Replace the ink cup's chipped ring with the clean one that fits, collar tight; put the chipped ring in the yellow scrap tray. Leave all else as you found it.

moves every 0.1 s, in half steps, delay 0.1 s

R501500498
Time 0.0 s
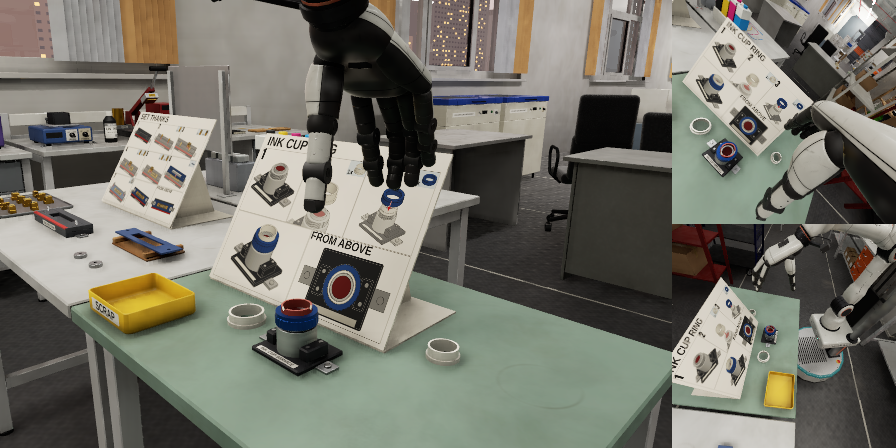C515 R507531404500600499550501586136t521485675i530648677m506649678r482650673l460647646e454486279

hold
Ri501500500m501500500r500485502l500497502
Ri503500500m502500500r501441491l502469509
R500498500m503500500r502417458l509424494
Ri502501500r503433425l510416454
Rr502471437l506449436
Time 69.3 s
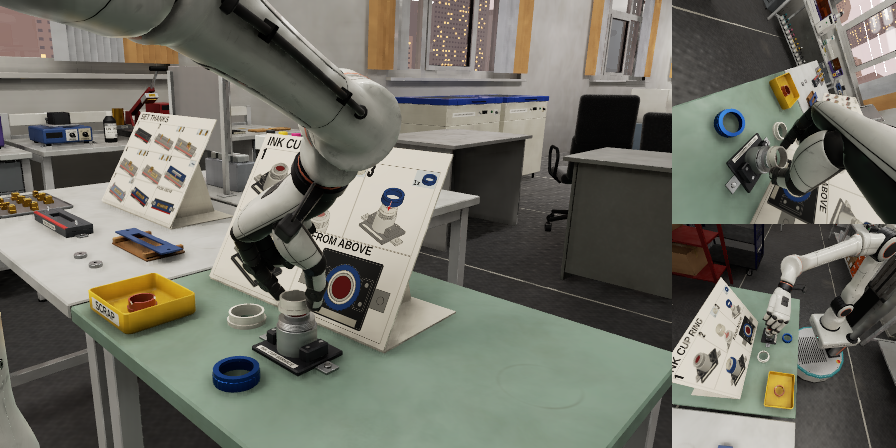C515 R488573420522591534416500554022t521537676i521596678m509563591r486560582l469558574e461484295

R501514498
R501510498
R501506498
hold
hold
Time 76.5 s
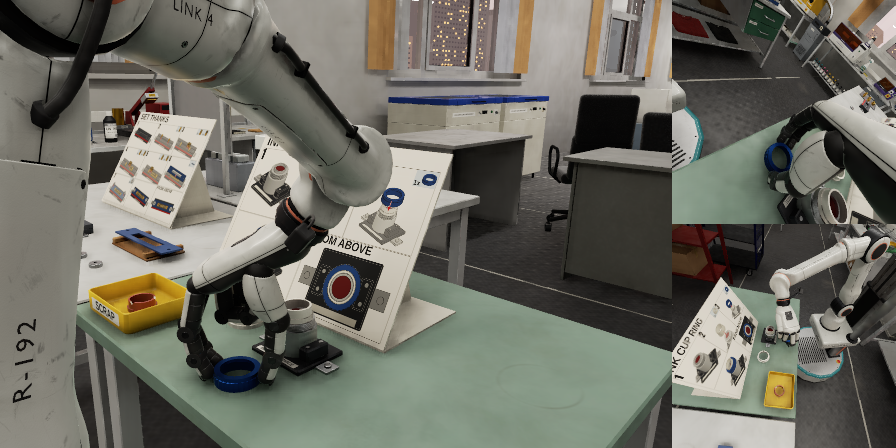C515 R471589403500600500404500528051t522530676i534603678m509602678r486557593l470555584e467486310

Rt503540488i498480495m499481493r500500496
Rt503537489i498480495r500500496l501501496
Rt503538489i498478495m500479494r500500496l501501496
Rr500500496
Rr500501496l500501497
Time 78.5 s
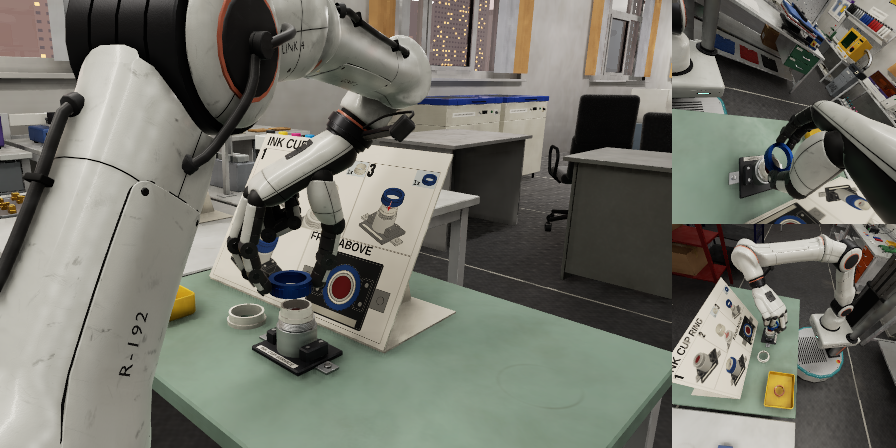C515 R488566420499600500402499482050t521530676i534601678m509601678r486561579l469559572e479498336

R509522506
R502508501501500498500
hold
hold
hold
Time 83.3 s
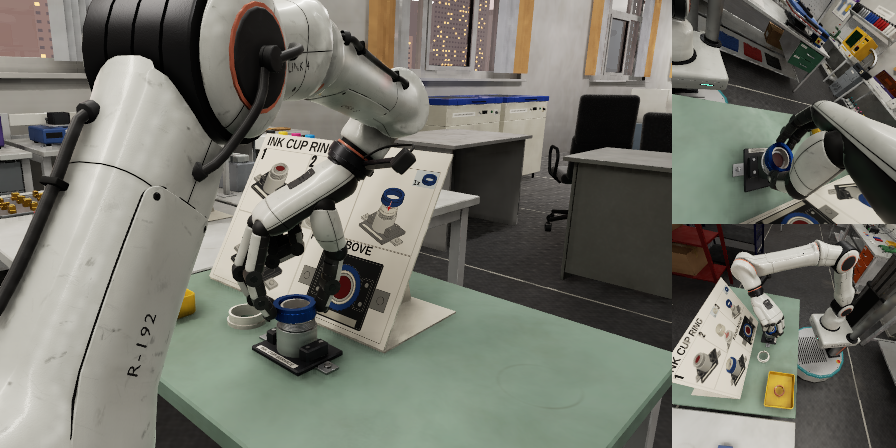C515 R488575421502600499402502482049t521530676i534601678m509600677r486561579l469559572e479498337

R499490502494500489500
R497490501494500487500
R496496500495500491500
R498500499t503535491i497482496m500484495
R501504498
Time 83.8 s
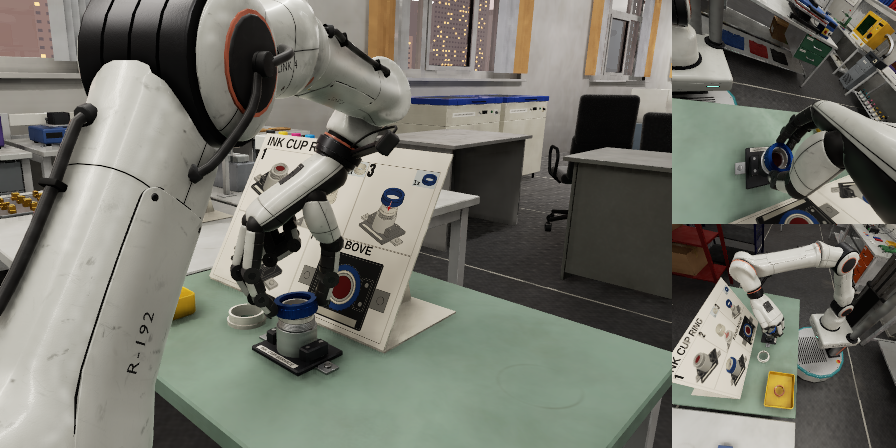C515 R488574421509599495402508481049t521530676i534601678m509600677r486561579l469559572e478499339

R501504496
R502504494t503533491i498483496
R504502495t503532492m500485495
R504500495503500503500t503531492i498484496
R506500496504500506500
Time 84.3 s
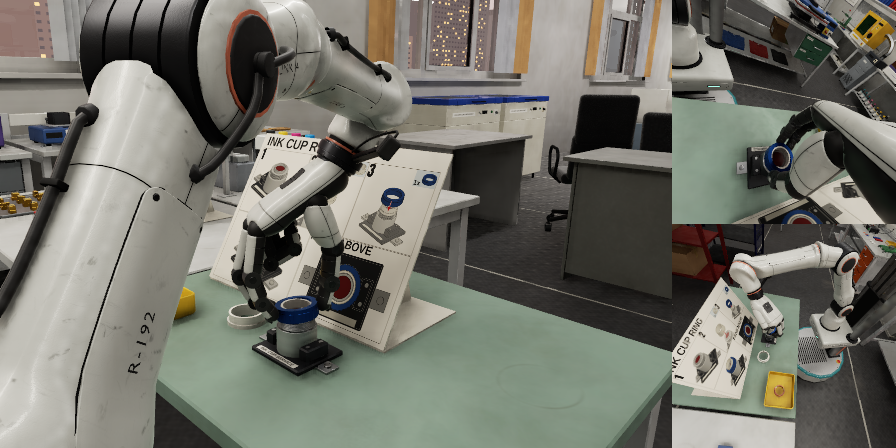C515 R489575421507600496402507482050t521530676i534601678m509600677r486561579l469559572e478499339

R506500496505500509500
R503502497506500511500
R501504496505500509500
R499504497504500506500t503532492
R498504499
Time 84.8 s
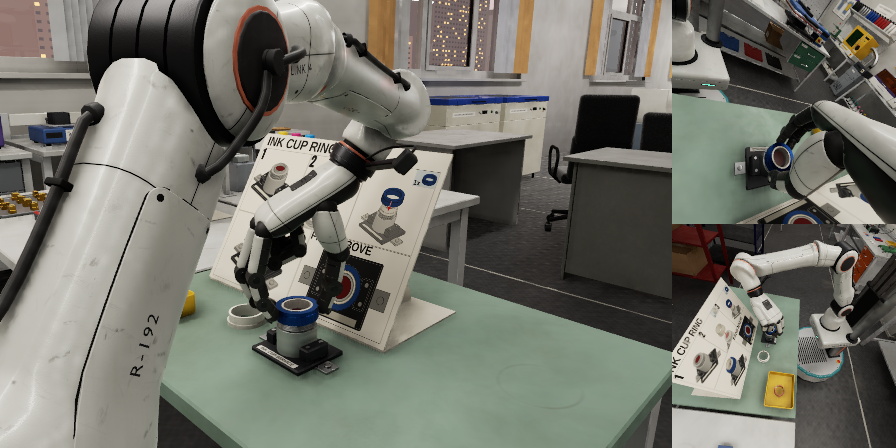C515 R489576421500600500402500482050t521530676i534601678m510601677r486561579l469559572e479499338

R499502497t503534491i497483496m499484495
hold
hold
R498502499500536500500
R498502499500574500500
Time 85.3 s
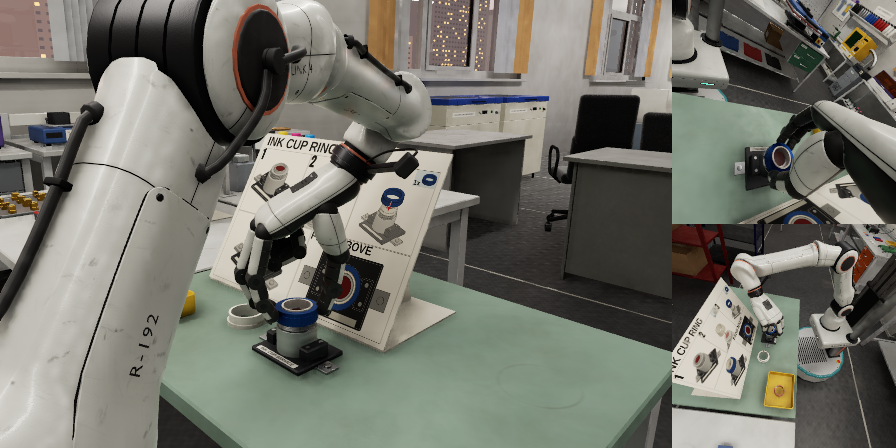C515 R489576421500600500400500492049t522530676i533601678m509600677r486561579l469559572e479497335

R501502498502590501500
R499502497502596501500
R499502497504596500500
R499502497504592500500
R499502497504584500500
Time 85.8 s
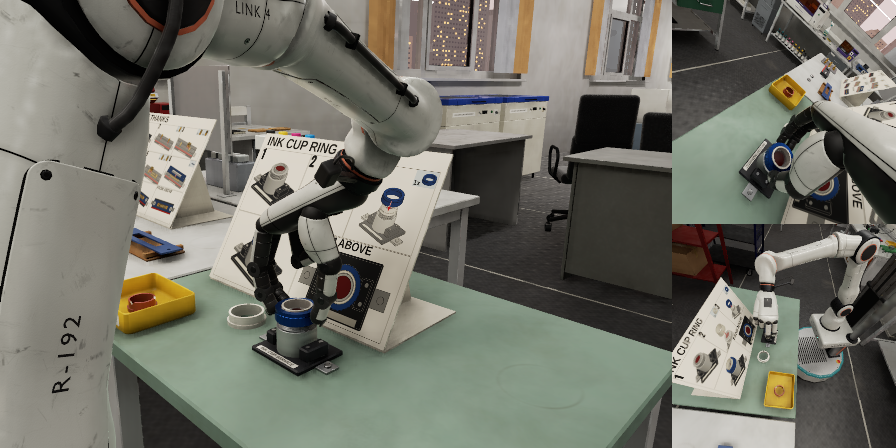C515 R489576421499600498435501576049t522530676i533601678m509600677r486561579l469559572e470487313

R497502497505572498500
R497500497503564497500
R497500497503558499500
R499502497503554499500
R498502499501550498500
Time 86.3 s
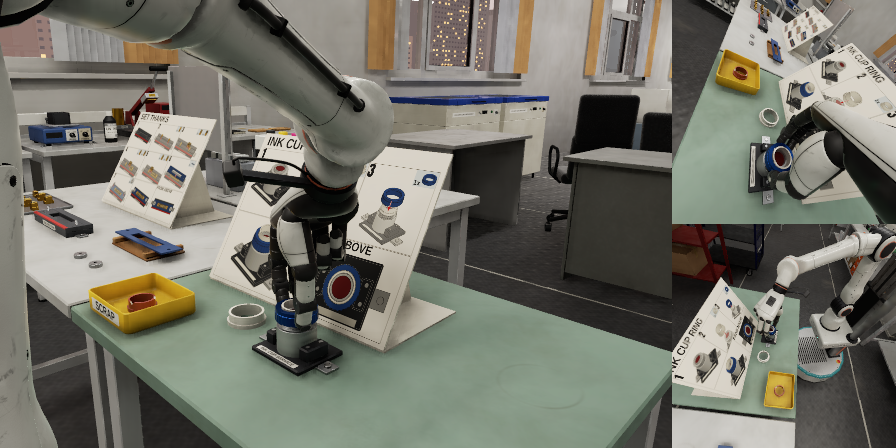C515 R489576421499600499482500598049t521530676i533601678m509600677r486561579l469559572e462485298

R496502499501544498500
R496502499501542498500
R496500499501542498500
R496502499501542498500
R496502499501542498500
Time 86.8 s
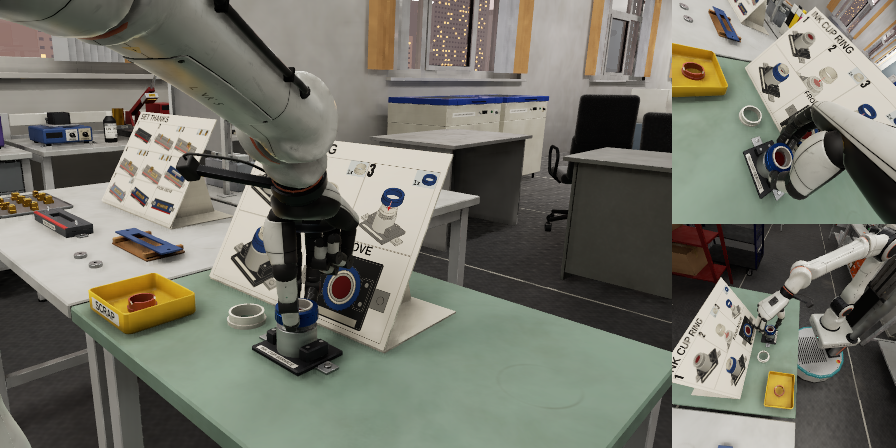C515 R489576421500600500522501597049t520530676i533601678m509600678r486561579l469559572e460485291

R496500499500542500500
R496502499500544500500
R498502499500544500500
R496502499498548499500
R496502499498558499500
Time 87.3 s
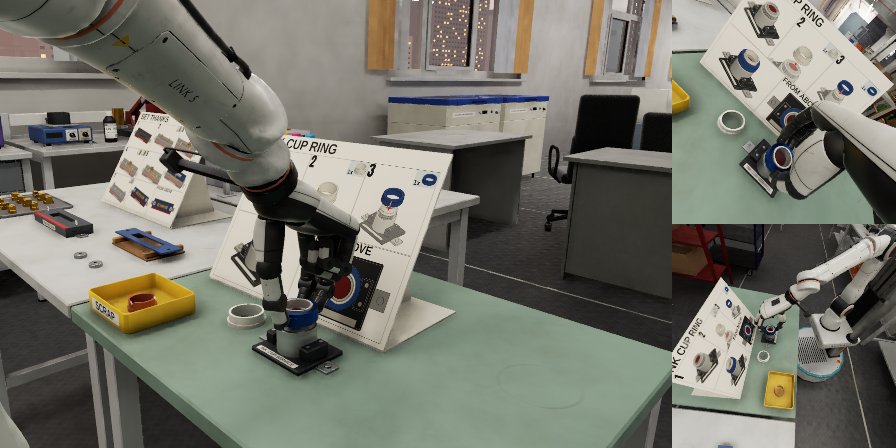C515 R489576421499600500564501576049t520530676i533601678m509601678r486561579l469559572e460484292

R498500499501564498500
R497502501498572499500
R497502501498586499500
R497502501498598499500
R497502501498600499500
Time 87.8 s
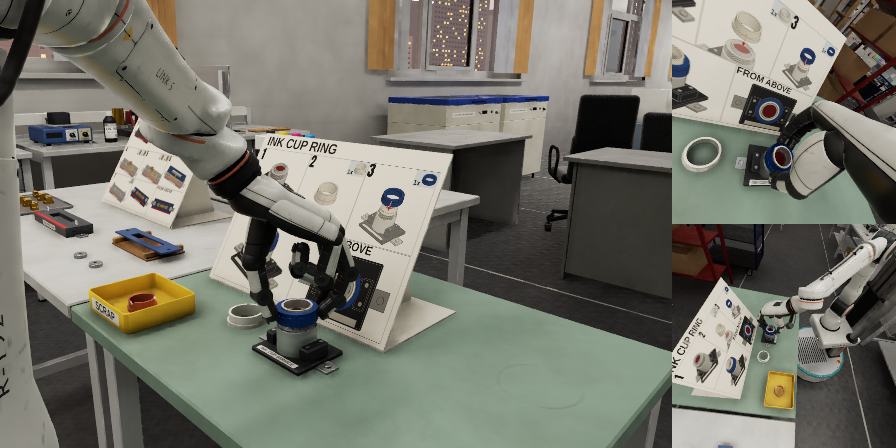C515 R489576421500600501598500518049t520530676i533601678m509601678r486561579l469559572e460486309

R497502501497600501500
R497502501497602501500
R498502499497604501500
R498502499497606503500
R497502501499596504500
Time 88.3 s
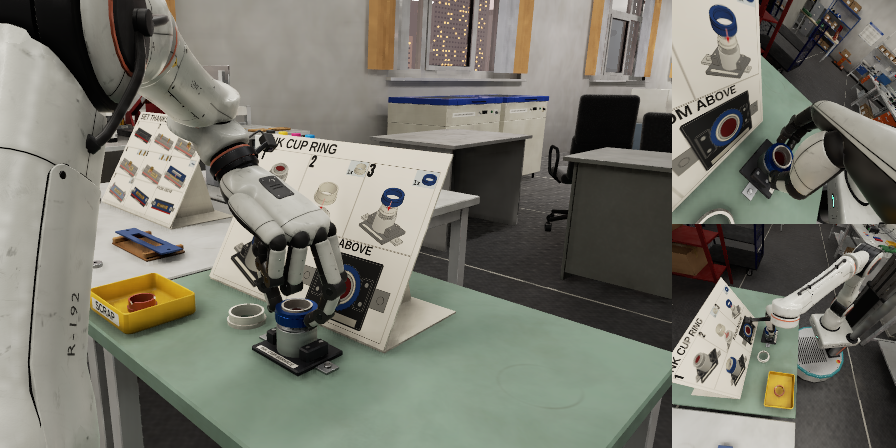C515 R489576421501600500570500429049t521530676i533601678m509601678r486561579l469559572e461496338

R497502501499556502500
R498502499499518502500
R498502499
hold
R501498498500500500500
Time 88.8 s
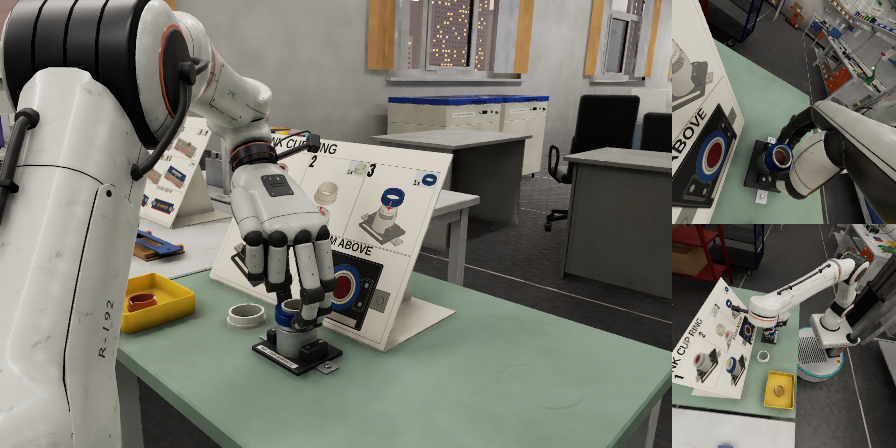C515 R489576421500600499550499414049t521530676i533601678m509601678r486561579l469559572e463501344

hold
hold
hold
R501498498
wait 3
R501500498500496500500t503530492i498483496m500484495
R498502499502492501500t501514498i499492499m500493498
R498502499502492501500t500499500i500501500m500501500
Ri500501500
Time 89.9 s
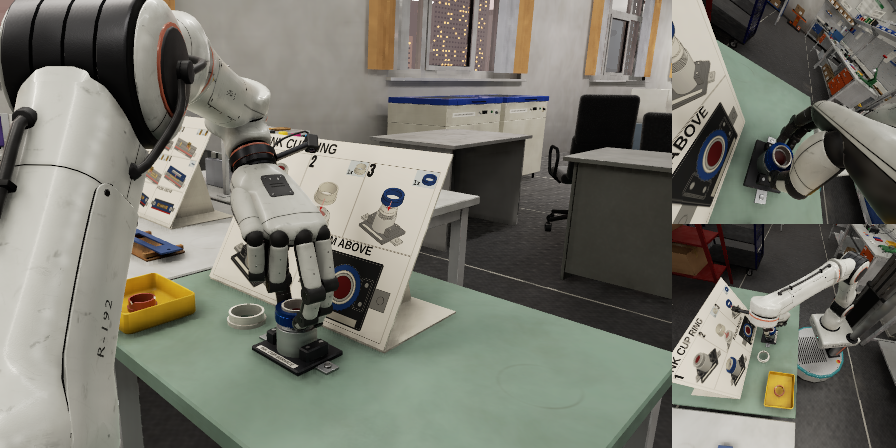C515 R489576421500600500553500415051t522530676i533602678m508602678r486561579l469559572e462500343

Rt500498500i500501500m500501500r501500500l499500500
Rt500498500i500501500m500501500
Rt500496500i500503500m500503500
Rt500494500i500507500m500507500r499499502l501500504
Rt500496500m500507500r499497509l502497507
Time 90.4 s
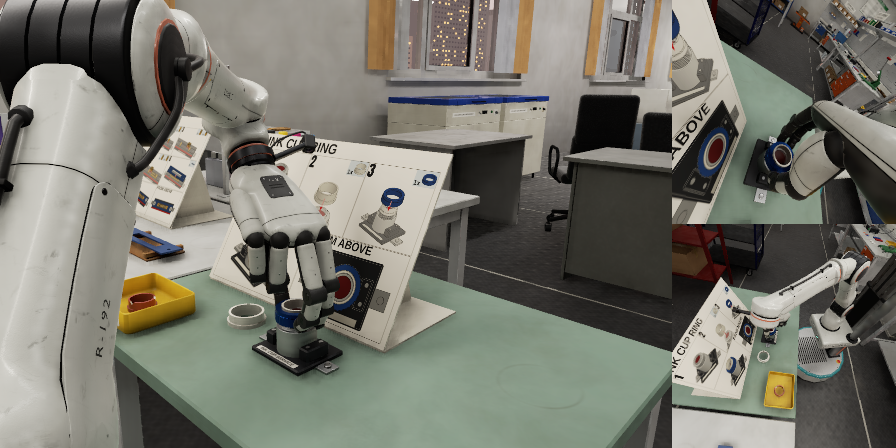C515 R488577421500600500554500416061t521525676i533608678m508607678r486561580l468559573e462500343

R501498498i500502500m500503500r499498506l502497509
Rl501499505
R501498498500494500500t500497500i500502500m500502500r500498505l500500502
R503498497500458500500t500495500i500505500m500505500l500500503
R503498497500418500500t500495500r500498504
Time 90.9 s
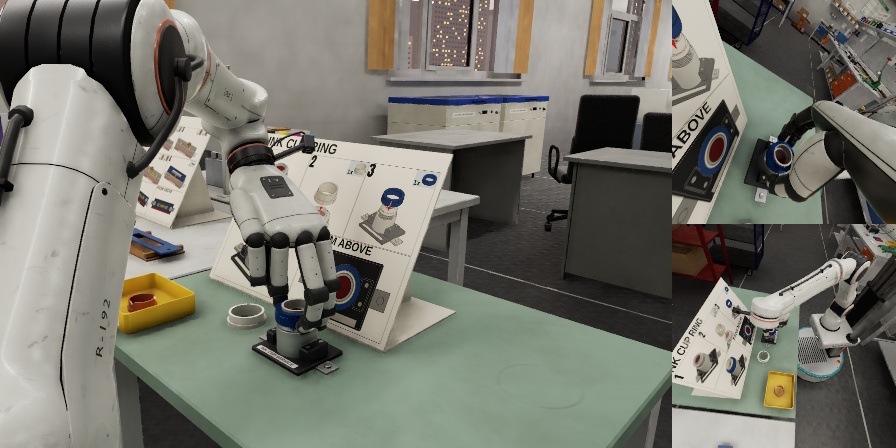C515 R489577421500600500559500419069t521521676i533612678m508612678r486557589l469557581e461498341

R499496497500398500500r500500503l501500502
R499496497501394498500l501499501
R501496498503398499500l501499501
R499494497503400499500
R499494497503400499500
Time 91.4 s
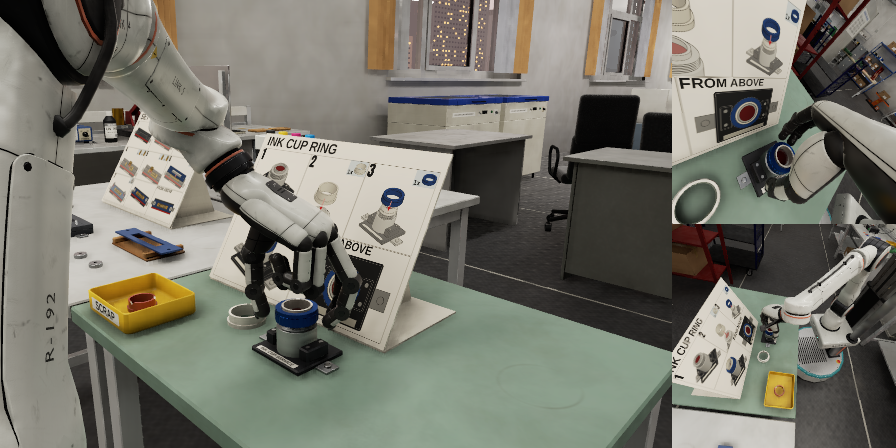C515 R489578421499600498600500500076t521517676i533615678m508615678r486557593l470555584e460487314

R500494496504402500500
R501494496504412500500
R500496496504426501500
R499496497504434501500
R503496499504442500500
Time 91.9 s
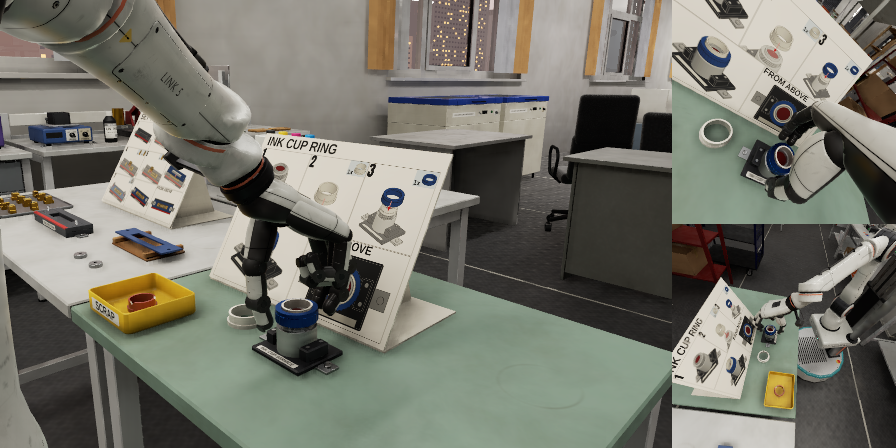C515 R488577421500600498564502577077t521517676i533615678m508615678r486557593l470555585e460484294

R503496497504450500500
R503496497502456501500
R503496499502458501500
R503496499502460501500
R503498499502460501500
